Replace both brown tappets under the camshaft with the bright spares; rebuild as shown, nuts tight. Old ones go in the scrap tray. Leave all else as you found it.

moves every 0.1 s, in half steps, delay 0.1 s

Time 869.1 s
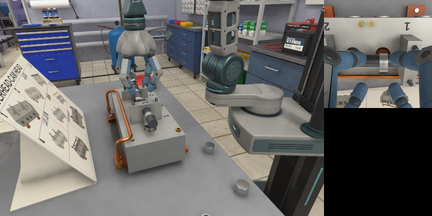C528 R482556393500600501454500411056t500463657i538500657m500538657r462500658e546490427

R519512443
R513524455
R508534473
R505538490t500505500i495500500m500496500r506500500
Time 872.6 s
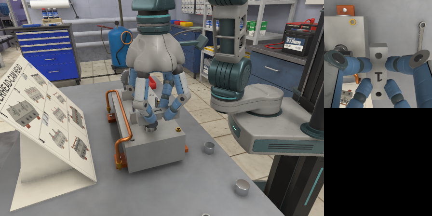C528 R497553344500600501455501411031t500476656i526500656m500526656r476500657e543492401

R515558445
R507586476
R502606494
R500616502
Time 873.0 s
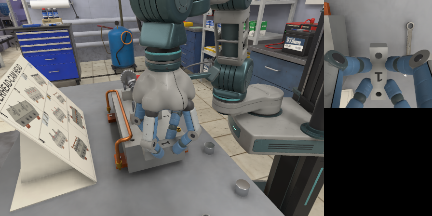C528 R500567333500600501455501411031t500476656i526500656m500526656r476500657e541494392

R500616504
R500608504
R500590504
R500566504
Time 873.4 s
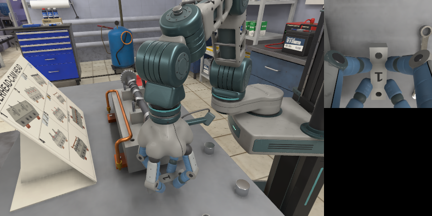C528 R500591333500600501455501411031t500476656i526500656m500526656r476500657e538497388

R500538504
R500514502
R500502502
hold
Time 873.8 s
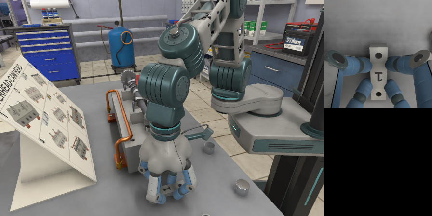C528 R500598334500600500455500411031t500476656i526500656m500526656r476500657e536499386

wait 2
Rt500523488i463500476m501464477r537500476
Rt500508497i486500494m500487494r514500494
Rt500499500i501500500m500501500r499500500
Rt500497500i503500500m500503500r497500500
R500500500t500496500i504500500m500504500r496500500
Rt500490500i509500500m500510500r488500499
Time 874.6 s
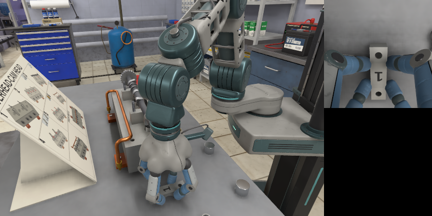C528 R500598334500600500455500411037t500473656i529500657m500529656r473500657e536499386

Rt500489501i510500500m500511501r487500500
Rt500492501i507500500m500507501r491500500
Rt500497501i502500501m500501501r498500501
Ri499500500r501500500
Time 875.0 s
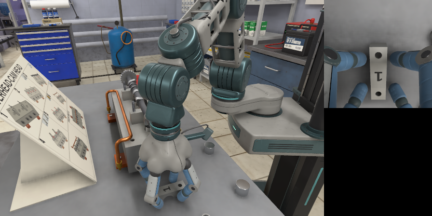C528 R500598334500600500455500411058t500462657i538500657m500539657r462500657e536499386

Rt500501500
Ri499500500
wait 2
R500468500t500503499i495500499m500494498r505500499
R500432500t500513496i481500494m500480493r519500494
R500402502t500505499i492500498m500491498r508500498
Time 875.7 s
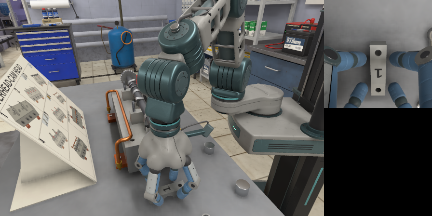C528 R500594334500600500455500411051t500464657i535500657m500535657r465500657e537498387

R500388502t500513495i480500492m500480492r520500492
R498380500t500494502i509500503m500509503r491500503
R498382506m500511504
R490404533t500491504
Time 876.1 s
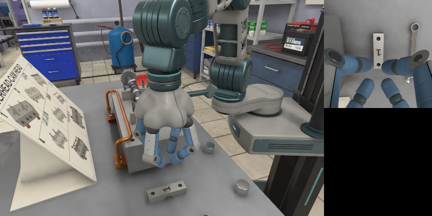C528 R500570334500600500455499411034t500471655i525500654m500524654r475500654e541494392

R480430563r494500502
R471460590
R468486604
R467498612
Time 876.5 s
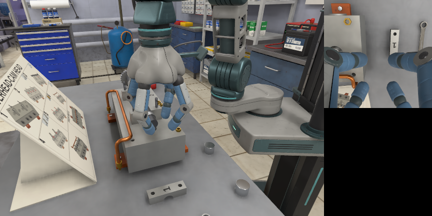C528 R495557348500600500455500411050t500465658i534500657m500534657r466500657e543492401

R465498616
R465498616
R465498616
R465498616
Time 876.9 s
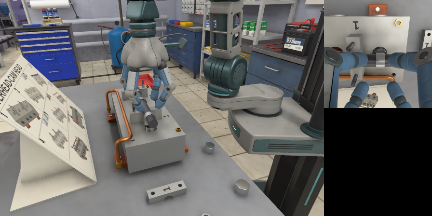C528 R488557373500600500455500411050t500465658i534500657m500534657r466500657e545490415

R465498614
R466498608
R472498596
R477502578
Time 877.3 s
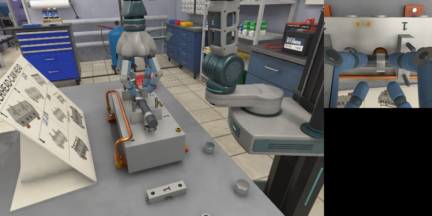C528 R480557396500600500455500411050t500465658i534500657m500534657r466500657e546490426

R481510559
R486532541
R493554524
R497556510
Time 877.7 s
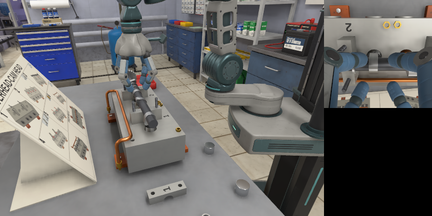C528 R477561408500600500455500411050t500465658i534500657m500534657r466500657e545490431

R500542502t500506500i496500500m500495500r504500500
R500522500
Rt500506500i496500500r504500500
Rt500506500i496500500m500495500r504500500
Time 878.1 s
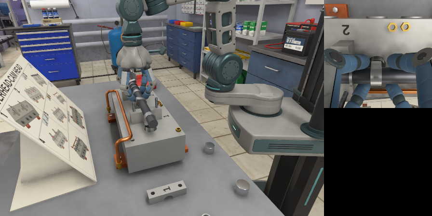C528 R477569408500600500455500411041t500470658i531500657m500530657r469500657e544490432

Rt500500499i496500500m500495500r504500500
Rt500500499i496500500m500501500r501500500
Rt500509497i491500497m500490496r509500497
Rt500523490i473500486m500471485r528500486
Rt500532482i458500471m500456470r543500471
Rt500534479i455500467m500453465r546500466
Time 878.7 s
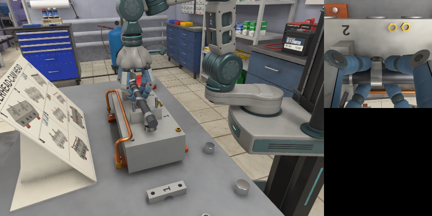C528 R477569409500600500455500411034t500474657i527500657m500527657r472500657e544490432

hold
Rt500532480i457500468
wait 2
R500482498
R500466498
R500438500
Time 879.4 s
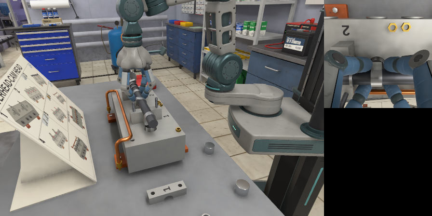C528 R477569408500600500455500411032t500475656i525500656m500526657r474500656e544490432

R502418502
R508410506
R515428511
R525456523
